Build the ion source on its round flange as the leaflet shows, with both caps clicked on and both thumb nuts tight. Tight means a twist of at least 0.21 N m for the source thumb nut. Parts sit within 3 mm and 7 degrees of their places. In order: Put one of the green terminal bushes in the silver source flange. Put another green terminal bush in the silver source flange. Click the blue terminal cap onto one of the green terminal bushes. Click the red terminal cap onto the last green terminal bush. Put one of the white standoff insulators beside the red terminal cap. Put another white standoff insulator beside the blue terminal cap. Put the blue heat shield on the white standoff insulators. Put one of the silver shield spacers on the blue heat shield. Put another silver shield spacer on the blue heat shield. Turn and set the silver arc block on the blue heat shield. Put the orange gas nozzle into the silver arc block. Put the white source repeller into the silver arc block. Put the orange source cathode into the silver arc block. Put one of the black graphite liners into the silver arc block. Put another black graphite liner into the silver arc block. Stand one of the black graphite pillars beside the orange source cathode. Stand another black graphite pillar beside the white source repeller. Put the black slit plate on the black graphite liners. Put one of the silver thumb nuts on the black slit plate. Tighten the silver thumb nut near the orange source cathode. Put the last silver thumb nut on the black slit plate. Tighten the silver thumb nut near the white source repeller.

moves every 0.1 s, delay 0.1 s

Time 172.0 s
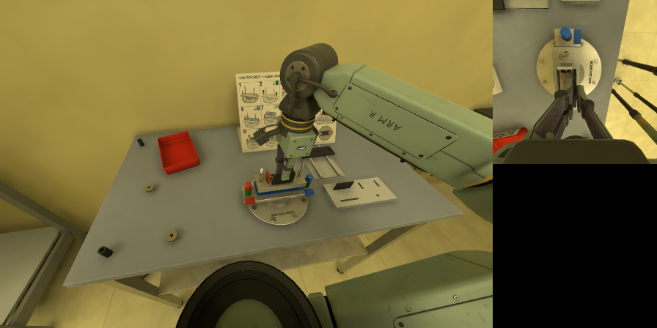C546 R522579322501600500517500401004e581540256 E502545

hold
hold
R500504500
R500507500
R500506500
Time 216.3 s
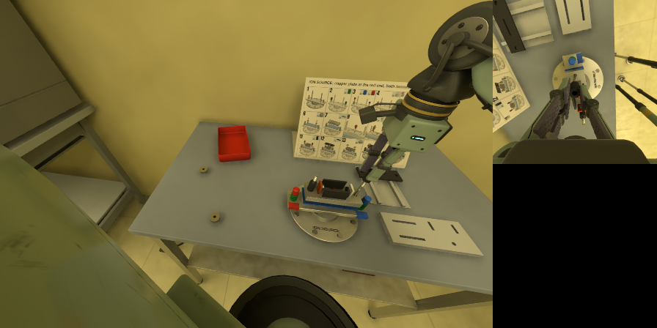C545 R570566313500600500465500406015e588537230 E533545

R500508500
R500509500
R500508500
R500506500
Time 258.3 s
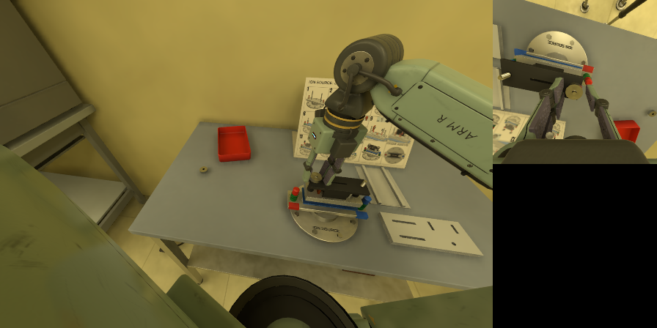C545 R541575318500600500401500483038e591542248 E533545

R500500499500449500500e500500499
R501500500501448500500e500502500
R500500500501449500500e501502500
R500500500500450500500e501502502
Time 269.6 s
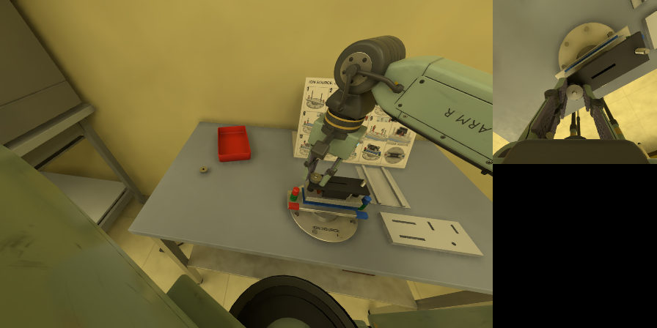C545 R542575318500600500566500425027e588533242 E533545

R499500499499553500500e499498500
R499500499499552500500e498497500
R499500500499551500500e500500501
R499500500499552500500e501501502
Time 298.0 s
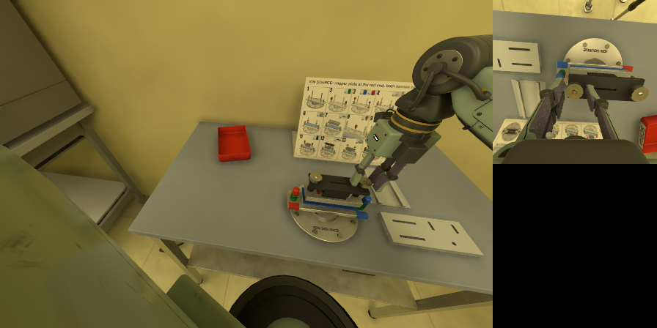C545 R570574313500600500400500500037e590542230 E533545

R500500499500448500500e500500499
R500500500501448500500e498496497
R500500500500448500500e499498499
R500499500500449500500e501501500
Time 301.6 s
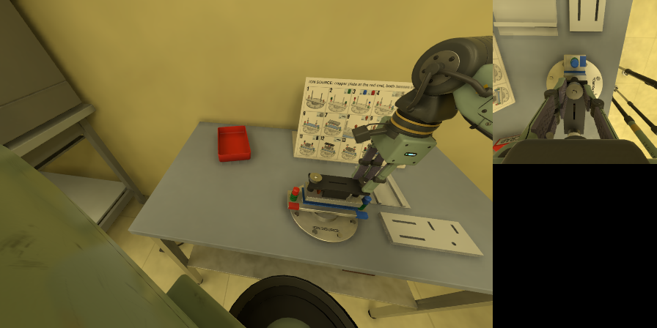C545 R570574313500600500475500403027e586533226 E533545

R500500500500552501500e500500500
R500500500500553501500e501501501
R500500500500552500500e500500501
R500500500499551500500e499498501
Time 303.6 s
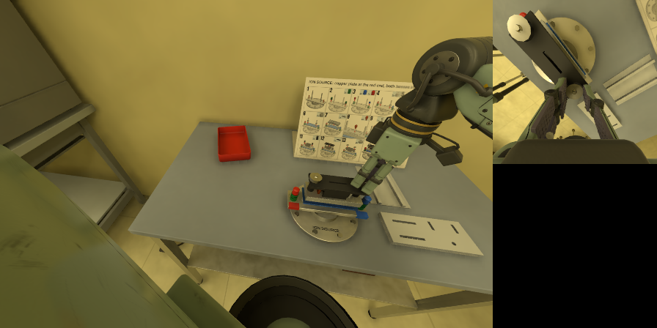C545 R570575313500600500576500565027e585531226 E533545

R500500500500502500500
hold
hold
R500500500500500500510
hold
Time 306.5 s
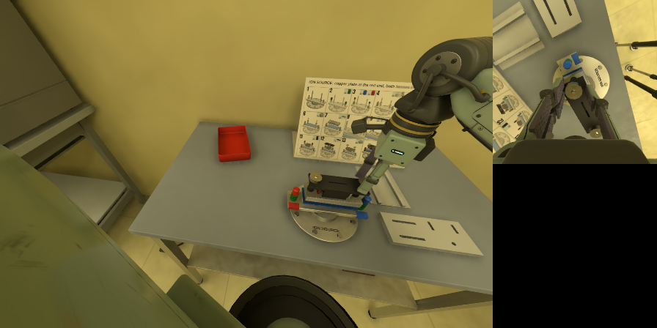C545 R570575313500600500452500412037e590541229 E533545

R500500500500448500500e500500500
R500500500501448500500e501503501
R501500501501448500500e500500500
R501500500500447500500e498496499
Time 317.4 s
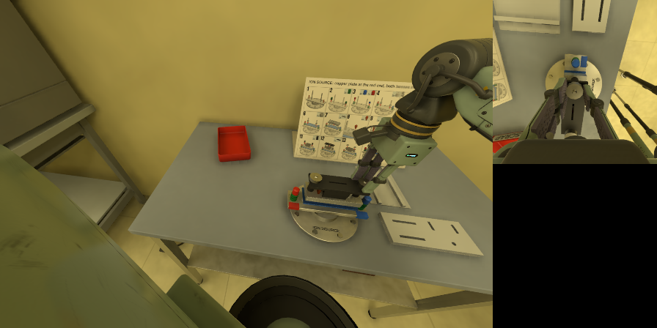C545 R570575313500600500480500402027e586533226 E533545

R500500500499554500500e501501501
R500500500500555500500e500499500
R500500500500555500500e498497500
R500500500499556500500e500499501
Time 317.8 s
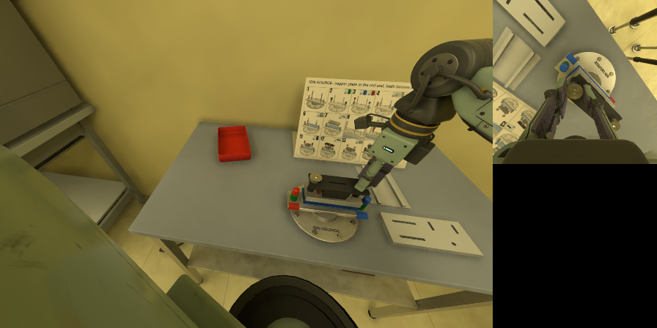C545 R570575313500600500414500448027e586533226 E533545

R500500500499555501500e502504502
R500500500500554501500e502503501
R500500500500555500500e499499500
R500500500500555500500e499499500
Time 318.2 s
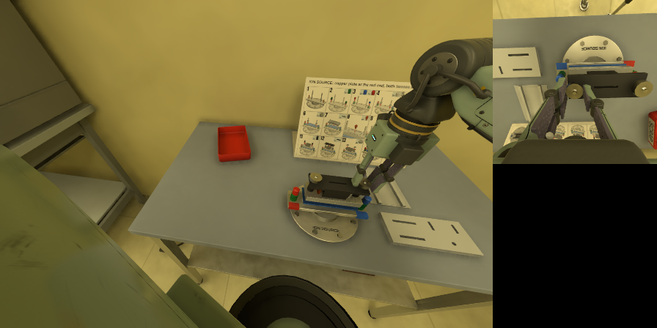C545 R570575313500600500404500529027e586534226 E533545

R500500500500555500500e500500500
R500500500500549501500e501501500
R500500500500540501500e499498499
R500500500500534500500e501501501
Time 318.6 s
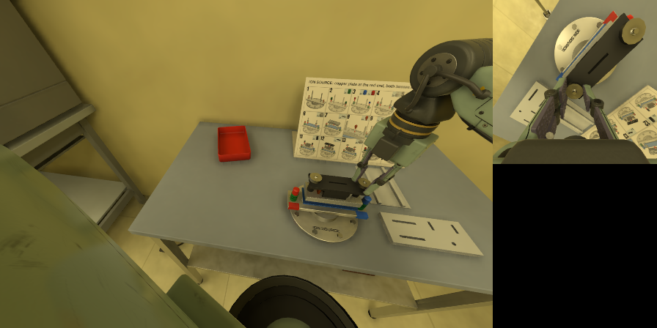C545 R570575313500600500454500589027e586533226 E533545

R500500500500533500500
R500500500500533500500e499499500
R499500500500533500500e501502501
R499500500500526501500
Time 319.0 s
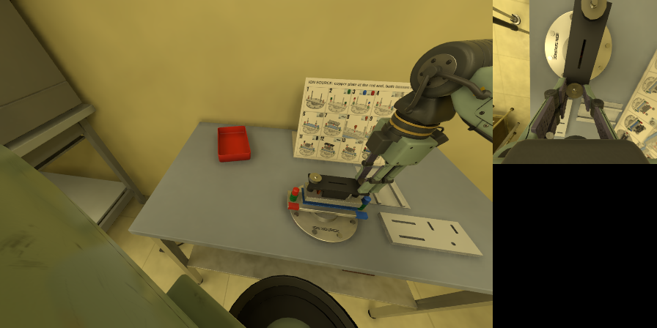C545 R570575313501600500502500600027e586533226 E533545

R498500501500513501500
hold
hold
R499500501500510501500e505509503
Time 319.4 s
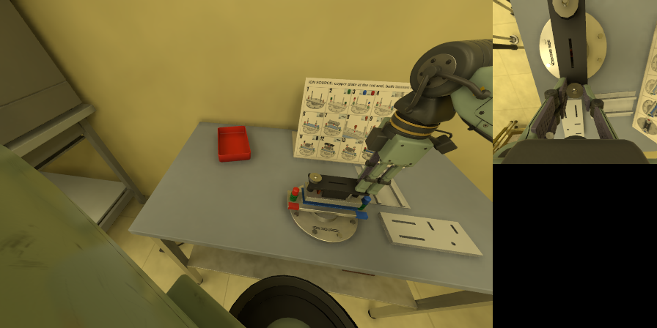C545 R570575313501600500525500597027e585532226 E533545

R499500501500520501500e505509503
R499500501500524501500
R499500501500523500500
R499500501500516500500
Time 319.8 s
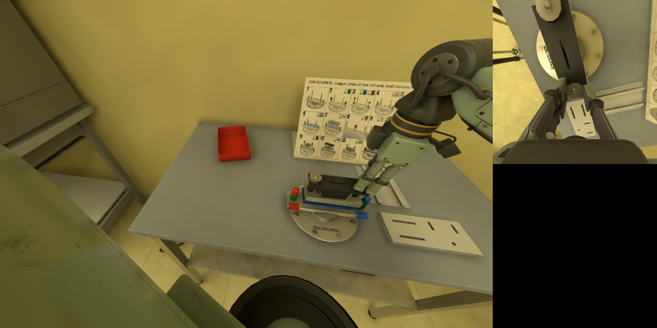C545 R570575313500600500545500589027e586534226 E533545

hold
hold
R499500501501501500510
hold
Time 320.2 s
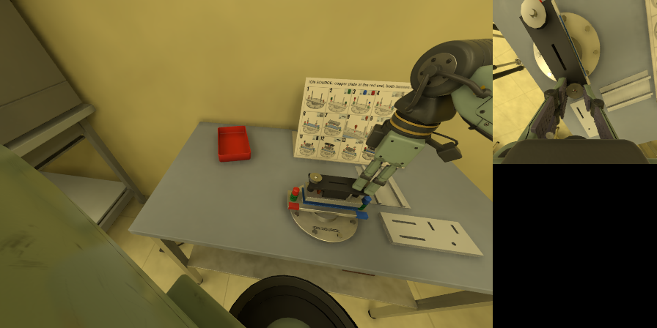C545 R570575313500600499556500583027e585531226 E533545

R500500501
hold
hold
hold
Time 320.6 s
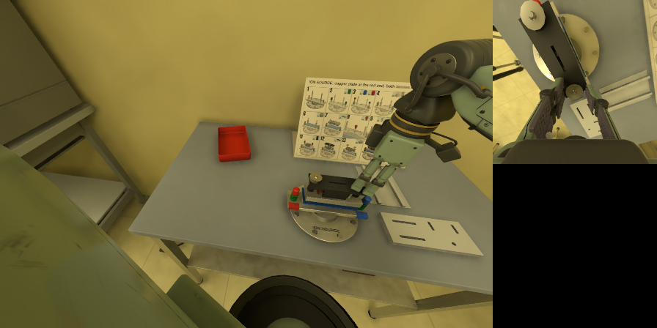C545 R570575313500600500557500582038e585531226 E533545

R500494500
R501486500500500500532
R506478499
R513474498e501501504
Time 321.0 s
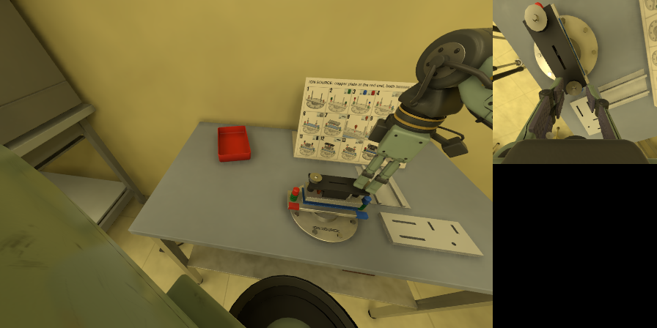C545 R571571313500600500557500582042e584530226 E533545

R525480496e505508502
R534491494e505509498
R534497494
R526500496
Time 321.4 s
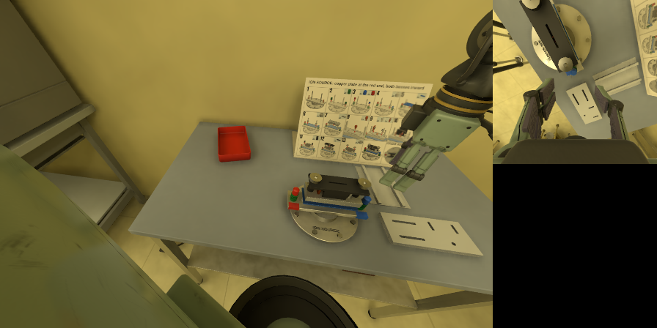C545 R582564311500600500557500582070e585532226 E533545

R518500497
R510500499
R504500500
hold
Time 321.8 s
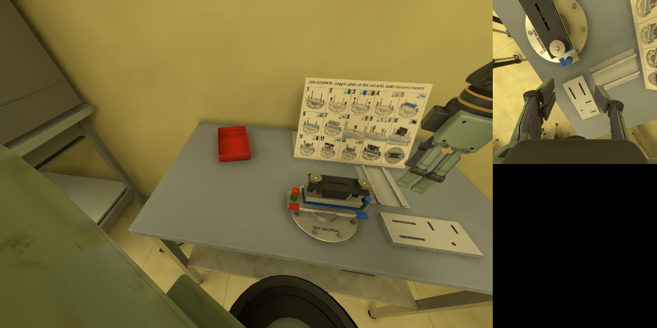C545 R589564310500600500557500582070e586533225 E533545

hold
hold
hold
hold
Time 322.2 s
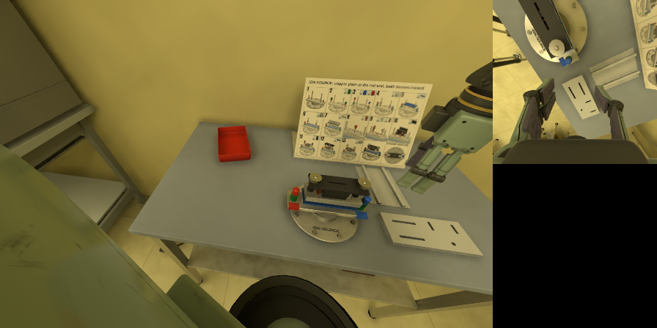C545 R589564310500600500557500582070e586533225 E533545

hold
hold
hold
hold
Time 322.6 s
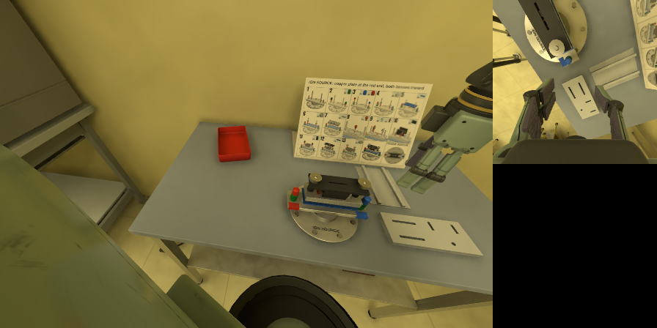C545 R589564310500600500557500582070e586533225 E533545

done
